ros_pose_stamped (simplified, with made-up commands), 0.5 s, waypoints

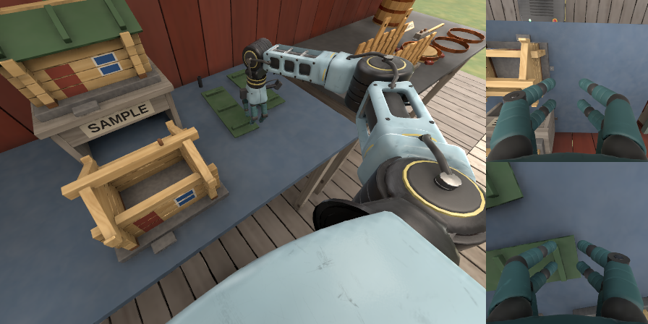R 538 -390 860, 0 0 -100, -97 26 0, 29, tips 18 -22 130, 19 23 131, -19 23 131, -19 -23 131. L 419 256 1110, 0 -1 -100, -3 100 -1, 33, tips 19 25 131, 19 -24 131, -19 -25 131, -19 24 131. Base. Camera 113 -42 1338, 47 -33 -81, -57 -82 0
right_pose: {position: {x: 0.5381, y: -0.3902, z: 0.8599}, orientation: {x: 0.609, y: -0.793, z: 0.000, w: 0.000}}
right_gripper: {position: 0.0289}
right_thumb: {thumb_x: 0.0181, thumb_y: -0.0224, thumb_z: 0.1305}
right_index: {index_x: 0.0186, index_y: 0.0226, index_z: 0.1309}
right_middle: {middle_x: -0.0186, middle_y: 0.0228, middle_z: 0.1309}
right_ring: {ring_x: -0.0186, ring_y: -0.0230, ring_z: 0.1308}
left_pose: {position: {x: 0.4188, y: 0.2562, z: 1.1105}, orientation: {x: -0.014, y: 1.000, z: -0.003, w: 0.001}}
left_gripper: {position: 0.0327}
left_thumb: {thumb_x: 0.0186, thumb_y: 0.0246, thumb_z: 0.1312}
left_index: {index_x: 0.0186, index_y: -0.0242, index_z: 0.1312}
left_middle: {middle_x: -0.0186, middle_y: -0.0250, middle_z: 0.1311}
left_ring: {ring_x: -0.0186, ring_y: 0.0243, ring_z: 0.1312}
base: {forward: 0.0000, left: 0.0000, turn_left: 0.000}

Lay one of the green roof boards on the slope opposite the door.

right_pose: {position: {x: 0.5403, y: -0.3915, z: 0.8576}, orientation: {x: 0.609, y: -0.793, z: -0.002, w: 0.000}}
right_gripper: {position: 0.0292}
right_thumb: {thumb_x: 0.0181, thumb_y: -0.0222, thumb_z: 0.1304}
right_index: {index_x: 0.0186, index_y: 0.0225, index_z: 0.1309}
right_middle: {middle_x: -0.0186, middle_y: 0.0226, middle_z: 0.1312}
right_ring: {ring_x: -0.0186, ring_y: -0.0228, ring_z: 0.1308}
left_pose: {position: {x: 0.4211, y: 0.2542, z: 1.1100}, orientation: {x: -0.014, y: 1.000, z: -0.003, w: 0.000}}
left_gripper: {position: 0.0330}
left_thumb: {thumb_x: 0.0186, thumb_y: 0.0243, thumb_z: 0.1310}
left_index: {index_x: 0.0186, index_y: -0.0239, index_z: 0.1312}
left_middle: {middle_x: -0.0186, middle_y: -0.0251, middle_z: 0.1310}
left_ring: {ring_x: -0.0186, ring_y: 0.0241, ring_z: 0.1308}
base: {forward: 0.0609, left: -0.0615, turn_left: 0.142}
